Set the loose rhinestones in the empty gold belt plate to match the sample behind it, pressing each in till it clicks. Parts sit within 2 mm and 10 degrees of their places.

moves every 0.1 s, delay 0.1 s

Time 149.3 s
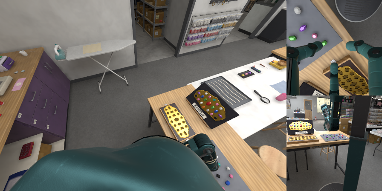C554 R574673256500600499433500574055t500464653i531518653m469518653e511651246 E524554

B508500457
R502501502 B510499443
B513499434
B514499428
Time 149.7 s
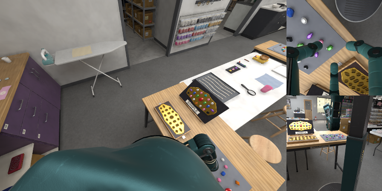C554 R574673256500600500433500574055t500464653i531518653m469518653e511651248 E524554

B514499428
B513499431
B512499440
B510500452
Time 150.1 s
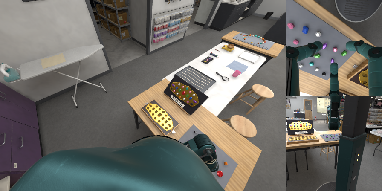C554 R574673256500600500433500574055t500464653i531518653m469518653e512651248 E524554

B506500468
B503500485
R499500500
hold
